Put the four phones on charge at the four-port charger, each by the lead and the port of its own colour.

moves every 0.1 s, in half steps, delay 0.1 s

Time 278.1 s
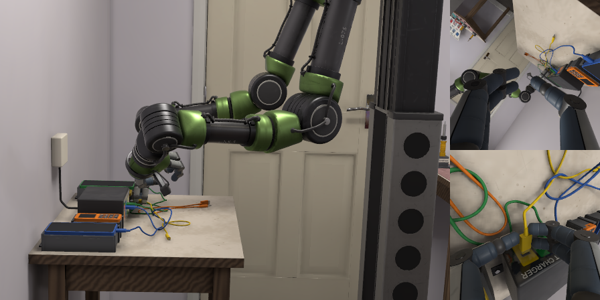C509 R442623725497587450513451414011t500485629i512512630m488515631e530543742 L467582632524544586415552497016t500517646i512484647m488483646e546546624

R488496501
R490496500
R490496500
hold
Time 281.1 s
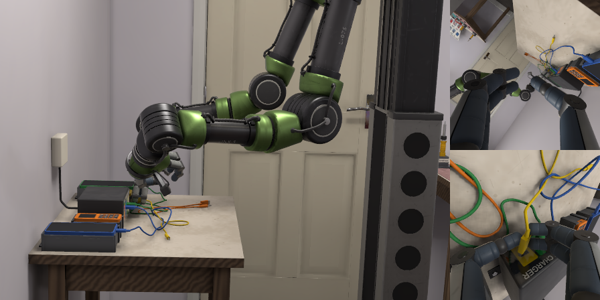C509 R442623724496581441514442420006t500488628i512511630m488511630e530543743 L467582632524544586415552497016t500517646i512484647m488483646e546546624

R508496501496500495500 L505506521505494489500
R520492500492498489500i500498500m500498500 L508514541508488477500
R533488498485496479500 L512522563513482463500
R542482494479494471500 L515528578517478455500
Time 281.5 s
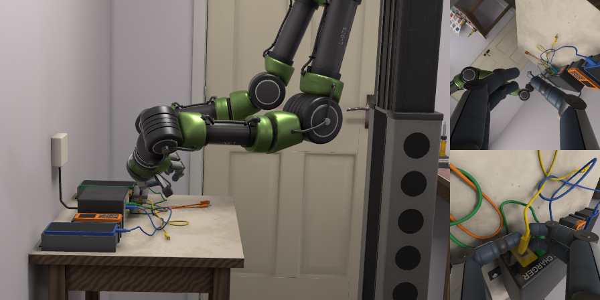C509 R443623724498580440512440421006t500488628i512511630m488511630e529542743 L468583635524541588418557495016t500517646i512484647m488483646e547546624

R547478490474492467500t500502499 L516532587519476451500
R549474486471492464500 L516532587519476449500
R550472483470492462500 L516532587519476449500
R549472482472492461500m500498499 L516532587519474449500
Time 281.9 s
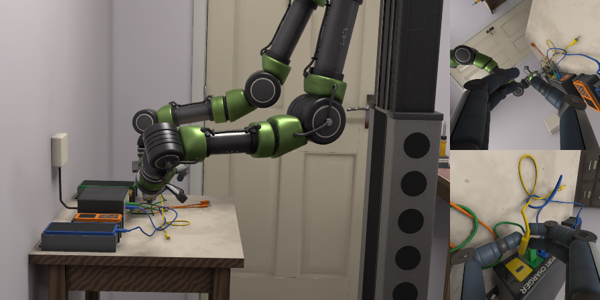C509 R451619722514570430503429430004t500489628i512510630m488511630e526541745 L470588649521525595438578493016t500517646i512484647m488483646e549547627

R547472480472492461500 L518532589519474449500
R547474480472492466500t500501500 L518532589521474450500
R543474481476492470500 L519530587521476450500
R537480486483494477500 L519532587519476449500
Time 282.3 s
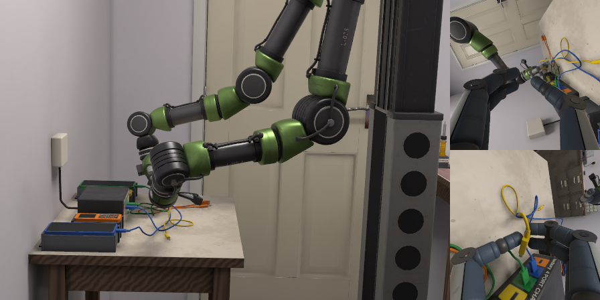C509 R459615718531552420489419443004t500489628i512510630m488510630e520538747 L472593664511508599465594496016t500517646i512484647m488483646e552547630

R527484490491496487500 L519530587518476450500
R520490493i500499500 L519530587518474450500
R509494496499500498500 L519530587518474450500
L519530587519474449500
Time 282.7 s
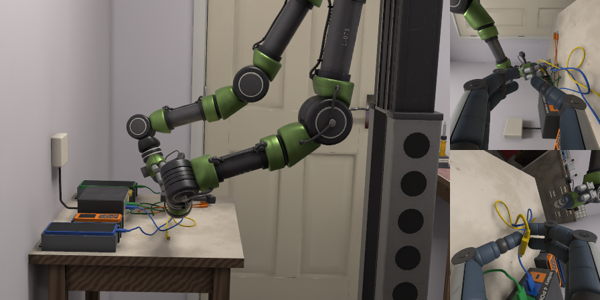C509 R464612716538542418482416449004t500489628i512510630m488510630e519538747 L474598680497495600495600505016t500517646i512484647m488483646e555548632

R502498499 L518530589519474449500
L515528588521476450500
L512524588519478451500
L506516580514482462500
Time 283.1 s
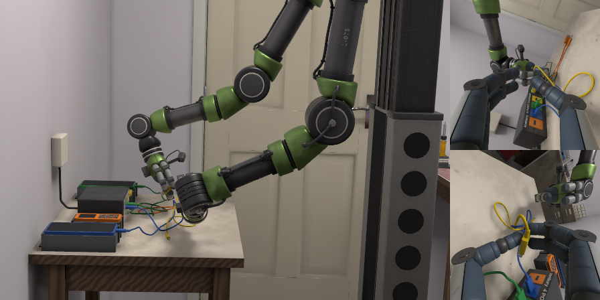C509 R464611716537542417482416449004t500489628i512510630m488510630e519538747 L477603695480487597523596518016t500517646i512484647m488483646e557548634

L500508567510488476500
L495500551
L494496536502498496500
L497496522
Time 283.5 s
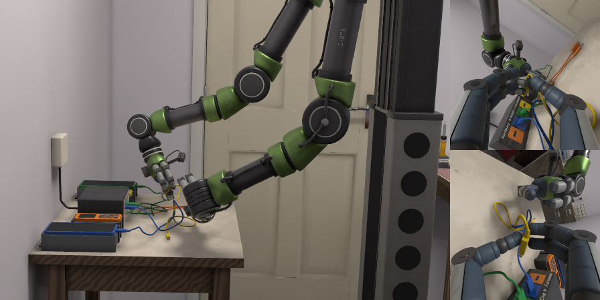C509 R464611716538542417482416449004t500489628i512510630m488510630e519538747 L477606707469485594538589527016t500517646i512484647m488483646e556548635

hold
hold
hold
hold
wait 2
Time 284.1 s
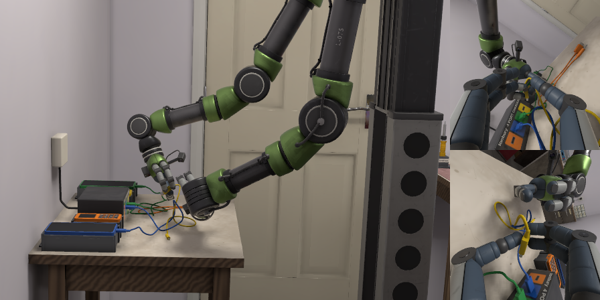C509 R464611716537542417482416449004t500489628i512510630m488510630e519538747 L476605710469485594538588527016t500517646i512484647m488483646e555547636

L502498496
hold
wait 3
R497496502500504503500m500498499
R491492504496508505500
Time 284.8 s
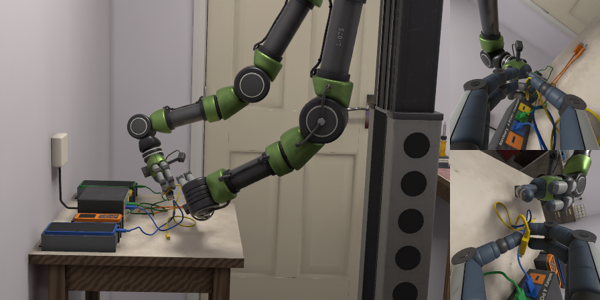C509 R464611716538542417482416449004t500489628i512510630m488510630e519538747 L476605710469485594538588527016t500517646i512484647m488483646e555547636

R477490509495516511500
R465488513493522515500 L502498499498500501500t500504500i500496500m500497500
R455490516493526518500 L497498500491500504500
R449490518493528520500 L490496500484502509500i500497500
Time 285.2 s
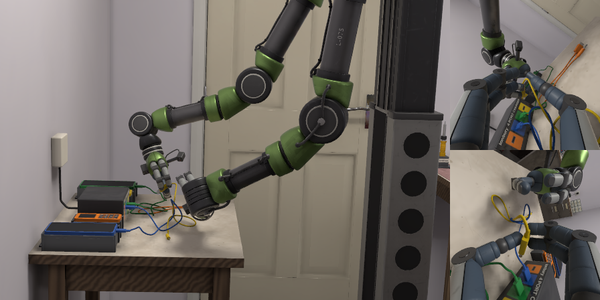C509 R461610717529542414482414452004t500489628i512510630m488510630e521539748 L476605710469485594538589527018t500518646i512483647m488483646e555547636

R447492519491528521500 L481496501473506517500
R447494519491530521500 L472494503465508523500
R446494517491530521500 L467492502460510527500
R447496516493530520500 L467492502457510526500
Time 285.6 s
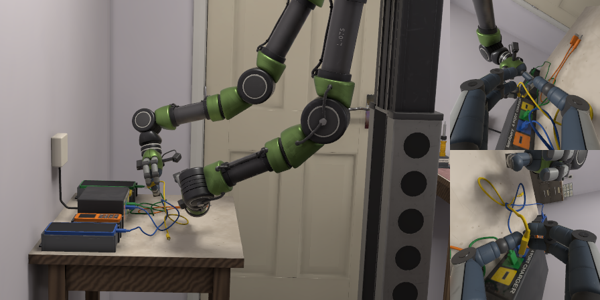C509 R451609720510540409485410459004t500489628i512510630m488510630e523540750 L473605710472495596531594514024t500521646i512480647m488481647e556548635

R452500513493526520500 L467492502456508527500
R458504511493524518500 L468492501456508527500
R469508508495516511500 L468492501457508529500
R476508505498512507500 L468492501457510529500
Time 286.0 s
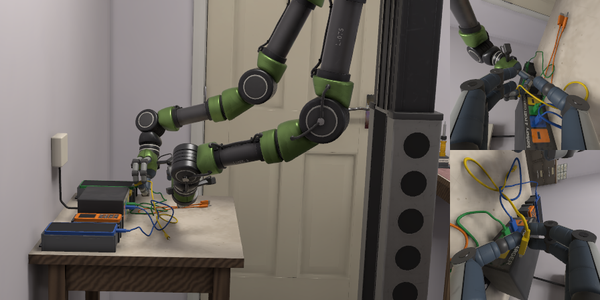C509 R442609723491535407490407466004t500489628i512510630m488510630e524540752 L467605710477516596515598487024t500521646i512480647m488481647e555548636

R484508502 L468492504456510527500
R492506499 L468492504456510527500
R496502498 L468492504456510527500
L470492502460508527500
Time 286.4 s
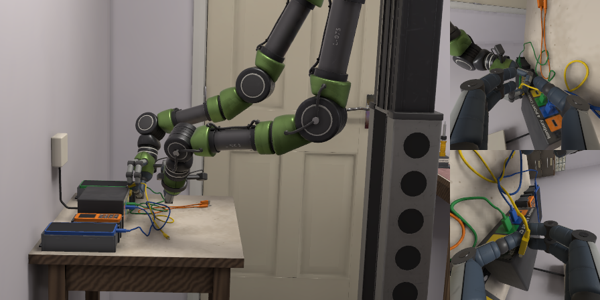C509 R438611724485534407491406467004t500489628i512510630m488510630e522539752 L462604711478537590498592462024t500521646i512480647m488481647e553547637

L475494503470506520500
L480494503
hold
L494498499498500501500
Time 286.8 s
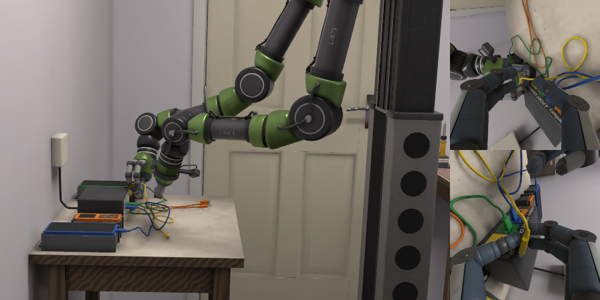C509 R438611723485534407491406467004t500489628i512510630m488510630e521539752 L457603711476551583485582445024t500521646i512480647m488481647e551547639

L499500498498500501500
hold
hold
hold
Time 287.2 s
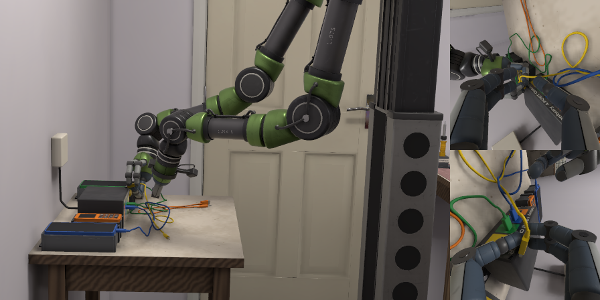C509 R438611723485534407491406467004t500489628i512510630m488510630e521539752 L456603711476552582485582444024t500521646i512480647m488481647e550547640

L501498502493504508500t500499500i500501500m500501500
L501500504486510518500t500495498i500503499m500503499
L499500508474516532500t500496500i500503500m500503500
L497502510463522542500t500498500i500501500m500501500
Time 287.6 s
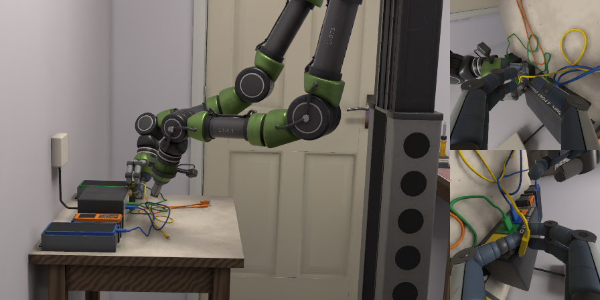C509 R438611723485534407491406467004t500489628i512510630m488510630e521539752 L455604712476554580478578441020t500519645i512482646m488482646e550547640

L497502512457526549500t500497499i500502499m500502499
L495504514456528552500t500500501i500501500m500501500
L495502514455528553500t500497499i500502499m500502499
L495504514455528553500i500502500m500502500
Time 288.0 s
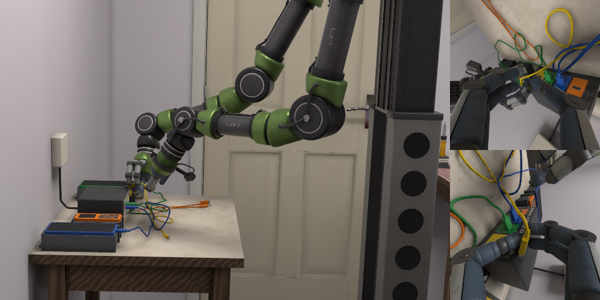C509 R438611723485534407491406467004t500489628i512510630m488510630e521539752 L454605714470565570450551430016t500517645i512483646m488484646e552547641

L495502514455528553500t500499500i500499501m500499501
L495504514455528553500t500498500i500501500m500501500
L497504512456528552500t500501501i500501501m500500501
L497504512455528553500t500499500i500502500m500502500
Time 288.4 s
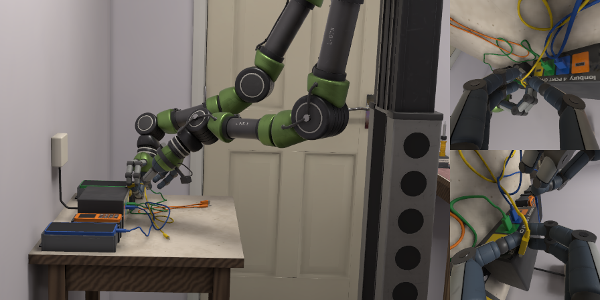C509 R438611723485534407491406467004t500489628i512510630m488510630e521539752 L453606716460572556428513432013t500514645i512484646m488484646e554547642

L497506512455528553500t500502501m500500501
L493508515456528552500
L492510516466522542500
L489514515478516528500
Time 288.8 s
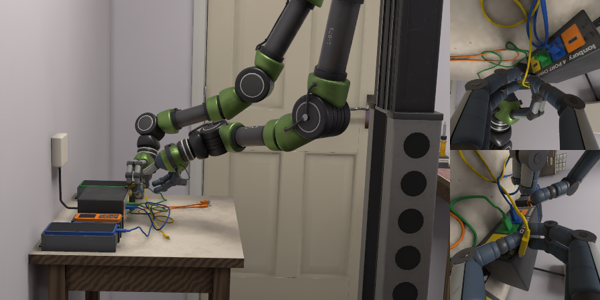C509 R438611723485534407491406467004t500489628i512510630m488510630e521539752 L451607718446571545420473447014t500516646i512485646m488485647e554547643

L487518512489508515500
L485518511
L487514509
L489512505
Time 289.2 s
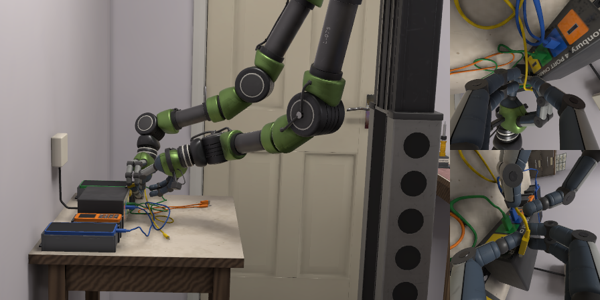C509 R438611723485534407491406467004t500489628i512510630m488510630e521539752 L449610721442569543420462453014t500516646i512485646m488484647e552546647

hold
Lt500495500i500504500m500506499
L502500499
Lt500494500i500504500m500506500
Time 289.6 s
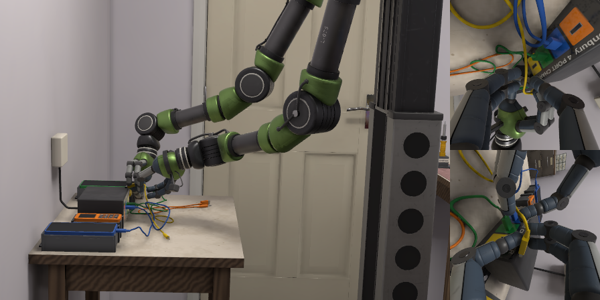C509 R438611723485534407491406467004t500489628i512510630m488510630e521539752 L447612721442569543420462453010t500514646i512487646m488487647e550546649

Lt500494500i500505500m500505500
Lt500494500i500505500m500505500
Lt500494500i500505500m500506500
Lt500493500i500505500m500506500
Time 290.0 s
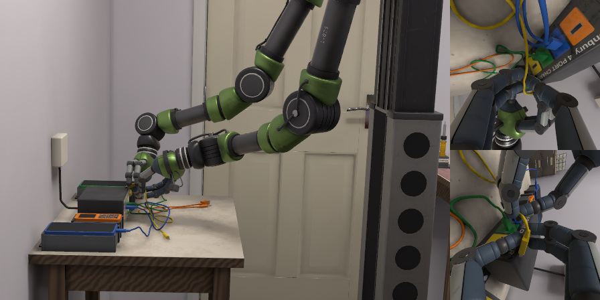C509 R438611723485534407491406467004t500489628i512510630m488510630e521539752 L447612721442569543420462453000t500508646i512491647m488492647e549545649

Rt500502500 Lt500493499i500506499m500507499
Lt500497498i500507499m500508498
Ri500498500 Lt500494498i500504499m500505498
Ri500498499 Lt500490496i500506497m500507497
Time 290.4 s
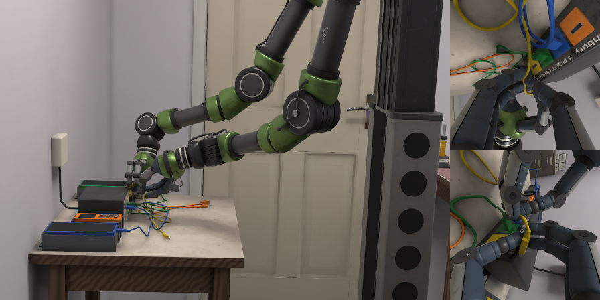C509 R438611723485534407491406467003t500490629i512510630m488510630e521539752 L447612721442569543420462453000t500508647i512493648m488494648e549545649

Lm500507497
hold
hold
Rt500500499i500499500m500499500
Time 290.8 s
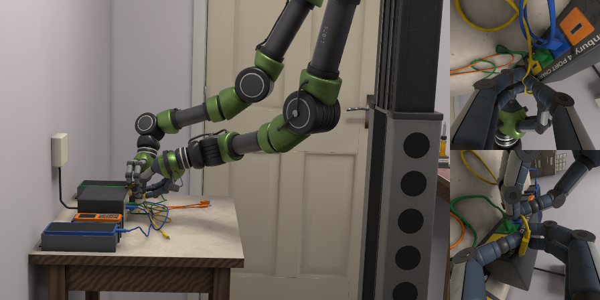C509 R438611723485534407491406467003t500490629i512509630m488510630e521539752 L447612721442569543420462453000t500506647i512492648m488493648e550545649

Rt500496500i500504500m500503500
Rt500491500i500509500m500508500
Rt500490501i500510500m500509500
Rt500493501
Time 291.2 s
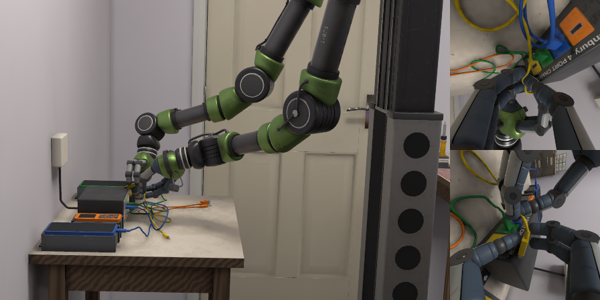C509 R438611723485534407491406467013t500484629i512514630m488514630e521539752 L447612721442569543420462453000t500506647i512492648m488494648e549545649

hold
hold
Rm500501500
R503498500503498498500
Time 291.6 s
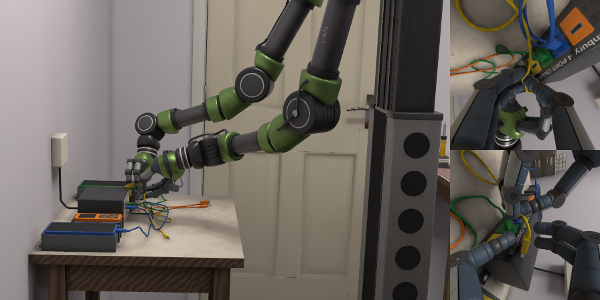C509 R438611723485534407491406467023t500479630i512519630m488519630e521539752 L447612721442569543420462453000t500506647i512493648m488494648e549545649

R503498500510496490500
R502496503518492484500
R504496505525490480500
R502494506526490478500
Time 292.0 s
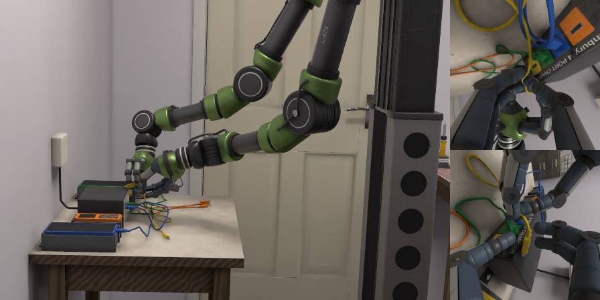C509 R438611724490541409486409461023t500479630i512519630m488520630e520538752 L447612721442569543420462453000t500506647i512493648m488494648e549545649

R504496505525490477500
R502496503519492481500
R503496500512496489500
hold
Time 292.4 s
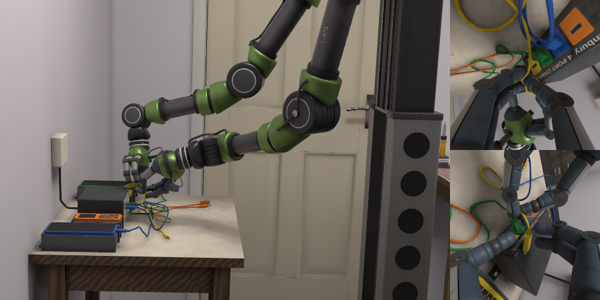C509 R438611725500553415478417449023t500479630i512519630m488520630e515536751 L447612721442569543420462453000t500506647i512493648m488494648e549545649

hold
hold
hold
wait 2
R500498497
